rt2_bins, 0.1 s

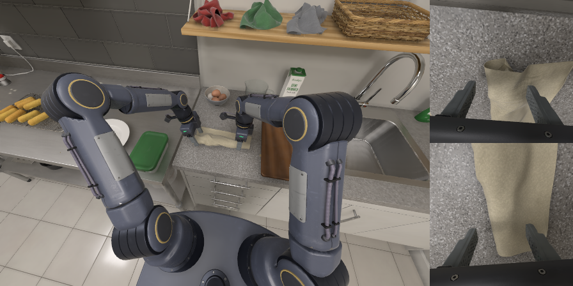R 505 -12 41, 0 0 -100, 100 0 0, 68. L 493 187 39, 0 -31 -95, 100 1 0, 72. Base. Head 11 54. Camera 46 16 637, 58 12 -81, 20 -98 0

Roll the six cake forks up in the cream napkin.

0 128 128 124 128 128 128 107 128 128 125 128 128 128 98 128 128 128 128 128
